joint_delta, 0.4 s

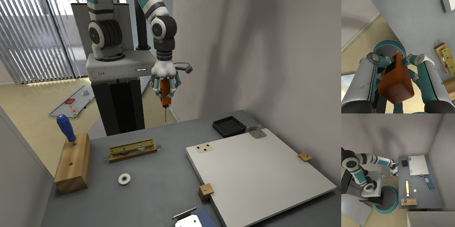R joints -36 3 139 0 37 126, 335 202 152, 1 1 -100, 0 -100 -1, 39, tips 0 -29 145, 25 -8 144, 16 22 145, -15 22 145, -26 -8 145. Torso joints 741. Camera 923 31 493, -76 26 -59, 31 95 1

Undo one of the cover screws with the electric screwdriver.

R545421459500622455485t500534477i462511472m488465476r511463475l541511468
